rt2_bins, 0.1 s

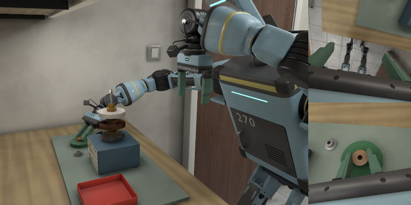R 665 -474 47, 72 28 -64, 37 -93 1, 32. L 431 49 326, 0 0 -100, 0 -100 0, 110. Base. Camera 876 700 507, -43 -87 -25, -90 44 1

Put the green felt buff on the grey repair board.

0 128 128 129 128 128 129 201 128 128 128 128 128 128 0 128 128 128
